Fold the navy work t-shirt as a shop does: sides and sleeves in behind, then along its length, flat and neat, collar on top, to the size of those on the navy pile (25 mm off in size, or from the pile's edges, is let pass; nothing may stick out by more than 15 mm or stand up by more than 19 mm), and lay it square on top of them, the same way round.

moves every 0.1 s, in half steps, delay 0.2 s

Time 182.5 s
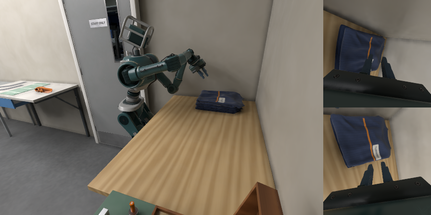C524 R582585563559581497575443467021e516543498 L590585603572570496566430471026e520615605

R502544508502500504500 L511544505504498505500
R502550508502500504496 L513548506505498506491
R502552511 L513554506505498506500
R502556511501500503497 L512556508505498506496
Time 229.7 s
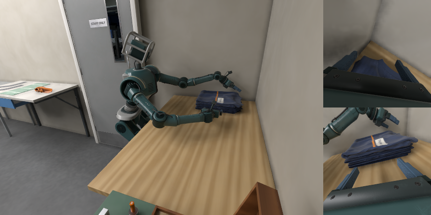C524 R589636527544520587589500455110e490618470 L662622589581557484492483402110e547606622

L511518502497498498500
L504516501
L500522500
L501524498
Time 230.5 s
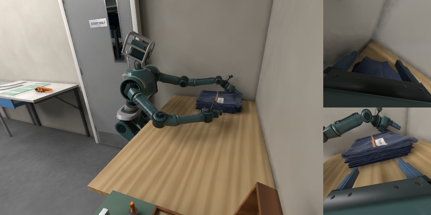C524 R589636527544520587589500455110e490618470 L664630589582555484493481402110e547605620

L500510500
hold
hold
hold
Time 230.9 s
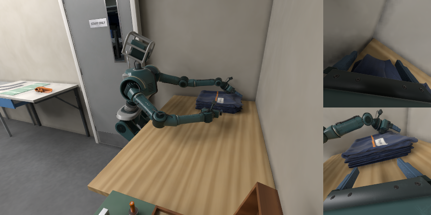C524 R589636527544520587589500455110e490618470 L664633589582555483493481402110e547605620

L499500497
L498500496
L497498493
L497500493
L497500493
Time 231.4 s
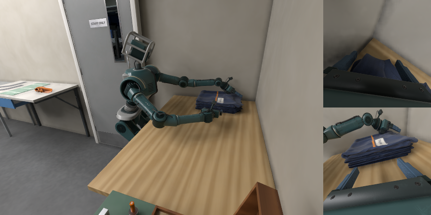C524 R589636527544520587589500455110e490619470 L664633588582555484493481402110e547605620

L496500492
L497500491
L497500491
L496500492
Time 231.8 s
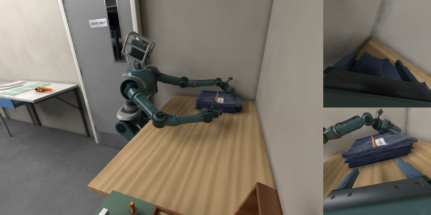C524 R589636527544520587589500455110e490619470 L663633587582555484493481402110e547606619

L496500492
L497500493
L499498494
L499500497
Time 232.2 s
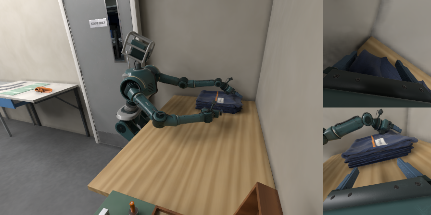C524 R589636527544520587589500455110e490618470 L662633585582555484493481402110e546607619

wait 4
L499500497
hold
hold
hold
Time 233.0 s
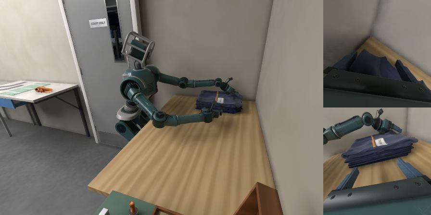C524 R589636527544520587589500455110e490618470 L662633585582555484493481402110e546607619

hold
L501500503
L503500507
L503500509
L504498512
L504498512
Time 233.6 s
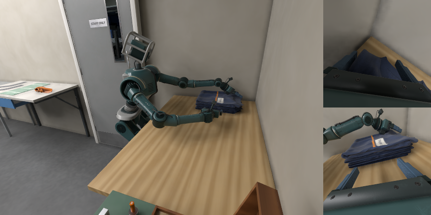C524 R589636527544520587589500455110e490618470 L663633586582555483493481402110e546606619

L503500509
L503500507
hold
hold
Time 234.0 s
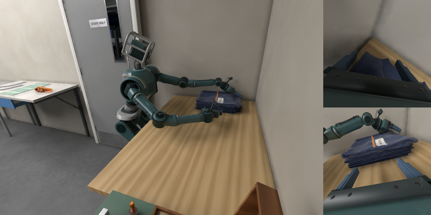C524 R589636527544520587589500455110e490618470 L663633588582555483493481402110e547606620

hold
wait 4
R496484499 L499482502
R492466497 L496464502
R491456496 L496454502
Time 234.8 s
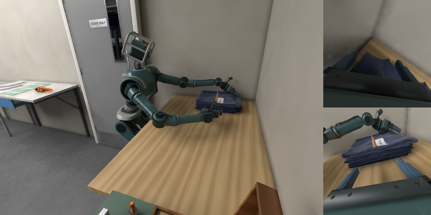C524 R589635527544520587589500455110e490618470 L663632588582555484493481402110e547606620

R492460497 L496458499
R493470503493502500500 L488466499
R494476505488506499500 L476476500500498500500
R493476510486508500500 L466480501500496500500e487546508
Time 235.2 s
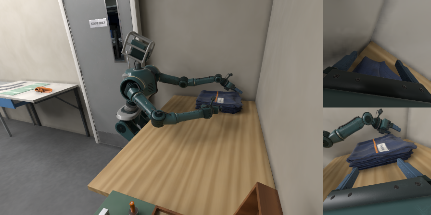C524 R587627527545522587589499454110e488614466 L662623588582555483493481402110e547607622

R492476512484510499500 L462476498498496499500
R491472513480510498500 L458474498497496501500
R491472513478512500500 L454472500497494501500
R490468515477512499500 L448468498498494499500
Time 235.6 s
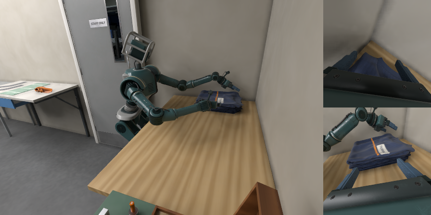C524 R585621529551532580586492449110e486607462 L654618588582555485496480402110e544616624

R487466515476514500500 L445466499498494499500
R487464515474514499500 L442464499497494501500
R486462517472514498500 L441464498497494501500
R488462518471514500500 L438462499497494501500e487520494
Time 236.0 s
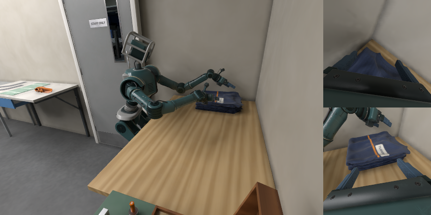C524 R583613533560546566579480442110e485593459 L640610588583554488501478403110e541623626

R488460518471516500500 L438462499497492501500
R488462518471516500500 L438460499496492499500
R487462515471516500500e515432520 L436460497497494501500
R489460516471516500500 L438460499497494501500
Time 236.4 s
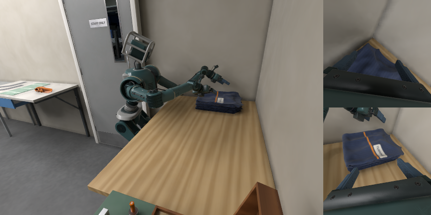C524 R580605536566557548572467440110e487578460 L627602588584553491506475403110e539626625

R489460516472516498500 L441460498497494501500
R489464516474514499500 L442464499497492501500
R490466515474514499500 L443464498
R490466515477514499500 L448466498498494499500
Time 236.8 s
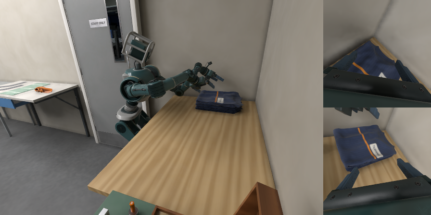C524 R578597540571564528565454440110e490566465 L614594588585553494511473404110e538627623

R490468515477512499500 L451468498498494499500e499492480
R489472512478510500500 L455472498497494501500
R492474512481510499500 L460474499
R493478510484510499500 L466476501499496502500
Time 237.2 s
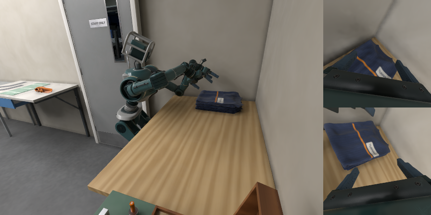C524 R575590543574567511560444443110e494557472 L604587588585553497514471405110e538626620

R494482508487508498500 L470480501500496500500
R497488505 L483488500
R499496502497502501500
hold
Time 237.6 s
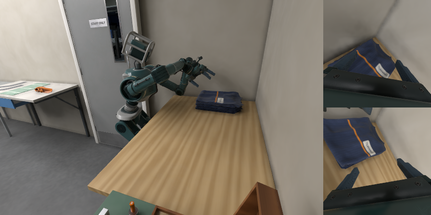C524 R574587544575567503557439445110e496552477 L599584588585553498516471405110e539624619

hold
hold
hold
hold
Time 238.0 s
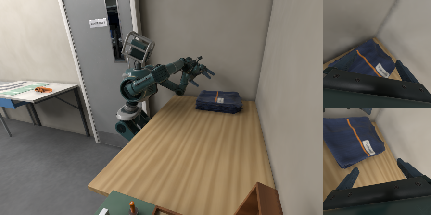C524 R574587544574567502557439444110e496552478 L599584588585553498516471405110e539624619

hold
hold
hold
hold
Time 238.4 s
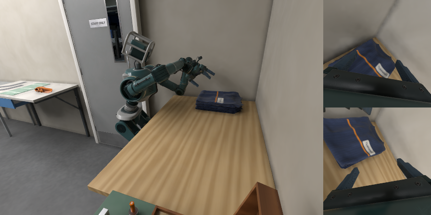C524 R574587544574567502557439445110e496552478 L599584588585553498516471405110e539624619

hold
hold
hold
hold
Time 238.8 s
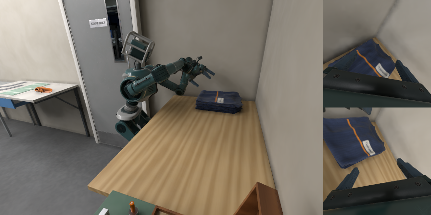C524 R574587544574567502557439445110e496552478 L599584588585553498516471405110e539624619

done
